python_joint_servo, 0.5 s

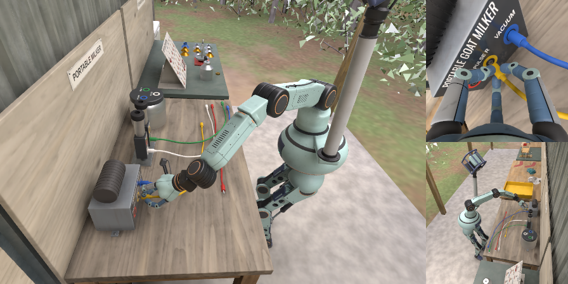R joints -52 67 53 107 -42 83, 577 545 888, 76 3 -64, -60 -32 -73, 12, tips 0 -11 144, 14 7 145, -14 7 145. Torso joints 288. Base. Camera 291 1057 1607, 10 -77 -63, -98 -20 8
arm.servo_j([-0.913, 1.178, 0.923, 1.869, -0.736, 1.453])
arm.gripper.move(0.012)
arm.move_thumb(0.000, -0.011, 0.144)
arm.move_index(0.014, 0.007, 0.145)
arm.move_middle(-0.014, 0.007, 0.145)
torso.move(0.288)
base.move(0.000, 0.000, 0.000)

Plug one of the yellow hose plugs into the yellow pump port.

arm.servo_j([-0.905, 1.204, 0.863, 1.904, -0.739, 1.400])
arm.gripper.move(0.000)
arm.move_thumb(0.000, -0.009, 0.143)
arm.move_index(-0.009, 0.003, 0.132)
arm.move_middle(0.008, 0.001, 0.133)
